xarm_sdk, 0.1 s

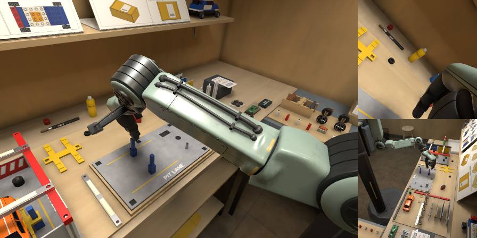R 424 -303 924, -18 -20 -96, 59 -81 6, 11, tips 19 35 149, 21 77 150, 8 52 89, -14 48 79. Base. Camera 326 148 1292, -6 -82 -57, -100 2 8
arm.set_servo_cartesian([424.0, -303.5, 924.1, 176.4, 15.5, 35.2])
arm.set_gripper_position(79)
arm.move_thumb(19.3, 35.1, 148.7)
arm.move_index(20.7, 77.4, 149.7)
arm.move_middle(8.2, 52.4, 89.5)
arm.move_ring(-13.5, 48.2, 79.5)
base.move(0.0, 0.0, 0.0)

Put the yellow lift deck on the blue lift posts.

arm.set_servo_cartesian([424.1, -303.4, 924.0, 176.4, 15.5, 35.2])
arm.set_gripper_position(124)
arm.move_thumb(19.3, 27.6, 149.7)
arm.move_index(19.7, 86.9, 151.7)
arm.move_middle(8.2, 52.5, 89.7)
arm.move_ring(-13.6, 48.2, 79.6)
